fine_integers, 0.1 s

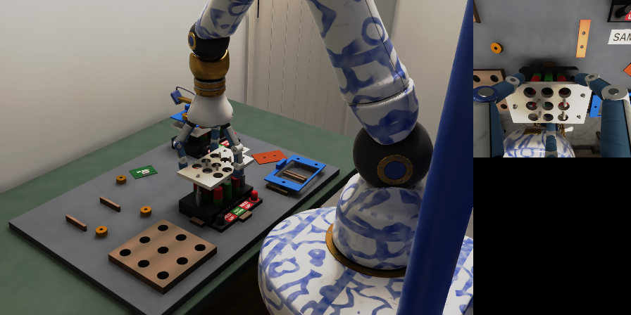R 435 -33 116, -1 0 -100, -51 -86 0, 102, tips 0 -57 148, 45 23 147, -61 32 147. Base. Camera -161 666 630, 53 -70 -48, -79 -61 2
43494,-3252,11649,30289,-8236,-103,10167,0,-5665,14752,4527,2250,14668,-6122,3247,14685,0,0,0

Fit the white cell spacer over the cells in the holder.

43497,-3233,11427,30367,-8257,-151,8723,0,-5068,14792,2858,2105,14474,-3926,2416,14795,-11,3,0
